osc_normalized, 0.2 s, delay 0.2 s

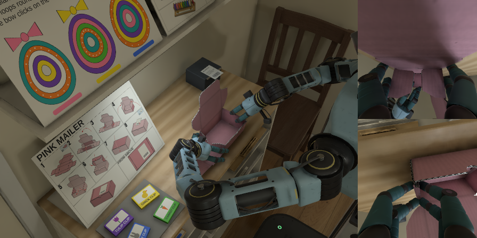R 447 -90 57, 55 13 -82, 8 98 20, 4, tips 18 -12 129, 19 9 129, -19 10 127, -19 -3 126. L 454 85 30, -1 -76 -65, 100 -1 0, 112, tips 19 64 131, 19 -64 131, -19 -64 131, -19 64 131. Base. Camera 46 809 1066, 41 -54 -73, -80 -60 -1

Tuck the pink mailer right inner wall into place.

[-0.002, -0.001, 0.040, 0.052, -0.063, 0.033, 1.00, 0.000, 0.000, 0.000, 0.000, 0.000, 0.000, 0.000, 0.006, 0.007, 0.000, 0.000, 0.000, 0.002, 0.000, -0.001, 0.000, 0.000, 0.000, -1.00, 0.000, 0.000, 0.000, 0.000, 0.000, 0.000, 0.000, 0.000, 0.000, 0.000, 0.000, 0.000, 0.000, 0.000, 0.000]
